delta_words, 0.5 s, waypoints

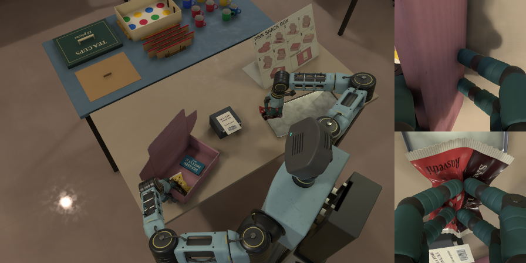R 322 1331 927, -3 100 1, 27 1 -96, 0, tips 18 -5 131, 19 11 132, -19 3 129, -19 -14 133. L -166 1437 572, 20 93 29, -55 36 -76, 4, tips 18 4 128, 19 -17 129, -19 -17 129, -19 3 127. Base. Camera 2224, -2 85 52, 100 2 0

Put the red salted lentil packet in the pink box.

R left 183 up 19 near 93 tipaway 1 cw 25 tipleft 5t501511495i500481491m500486493r500522489 L down 2 tipaway 0 close 4t500489495i500522490m500522490r500482489 B500500500
